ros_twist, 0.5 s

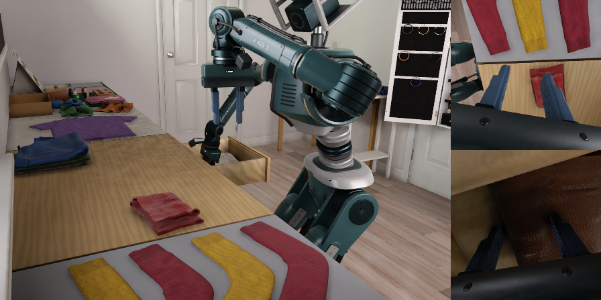R 312 -457 696, 16 -9 -98, 22 -97 12, 62. L 360 327 1125, -1 2 -100, 100 0 -1, 41. Base. Camera 519 1219 1337, -16 -94 -30, -99 17 1

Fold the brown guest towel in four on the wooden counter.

right_twist: {linear: {x: 0.000, y: 0.000, z: -0.013}, angular: {x: 0.00, y: 0.00, z: 0.00}}
right_gripper: {position: 0.062}
left_twist: {linear: {x: 0.000, y: 0.000, z: 0.000}, angular: {x: 0.00, y: 0.00, z: 0.00}}
left_gripper: {position: 0.041}
cmd_vel: {linear: {x: 0.000, y: 0.000}, angular: {z: 0.000}}
